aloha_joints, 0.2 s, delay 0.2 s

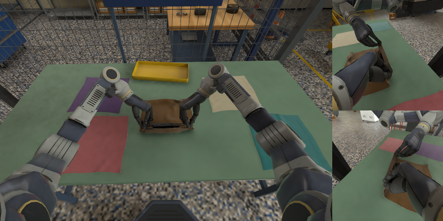R joints 24 59 -61 55 96 -104 -54, 450 -98 917, -53 -1 -85, -6 100 2, 0, tips 15 43 123, 23 52 126, 2 49 126, -13 47 122, -28 49 110. L joints 26 52 -53 63 88 -104 -46, 440 93 919, -53 -5 -85, -6 100 -2, 0, tips 12 -42 124, 21 -48 125, 5 -53 127, -12 -47 122, -27 -49 110. Torso joints 599. Base. Head 0 52. Camera 110 0 1453, 61 0 -79, 0 -100 0
[0.462, 0.909, -0.918, 1.104, 1.540, -1.821, -0.806, 0.00, 0.012, -0.042, 0.124, 0.021, -0.048, 0.125, 0.005, -0.053, 0.127, -0.012, -0.047, 0.122, -0.027, -0.049, 0.110, 0.426, 1.031, -1.061, 0.958, 1.678, -1.819, -0.942, 0.00, 0.015, 0.043, 0.123, 0.023, 0.052, 0.126, 0.002, 0.049, 0.126, -0.013, 0.047, 0.122, -0.028, 0.049, 0.110, 0.599, 0.000, 0.000, 0.000, -0.001, 0.909]

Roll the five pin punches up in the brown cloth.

[0.345, 1.002, -0.886, 0.806, 1.596, -1.868, -0.884, 0.00, 0.019, -0.073, 0.109, 0.019, -0.031, 0.117, 0.005, -0.041, 0.121, -0.012, -0.048, 0.122, -0.027, -0.049, 0.110, 0.266, 1.121, -1.036, 0.612, 1.717, -1.891, -1.041, 0.00, 0.019, 0.071, 0.109, 0.019, 0.031, 0.117, 0.005, 0.039, 0.120, -0.013, 0.047, 0.122, -0.028, 0.049, 0.110, 0.599, 0.000, 0.000, 0.000, -0.001, 0.910]
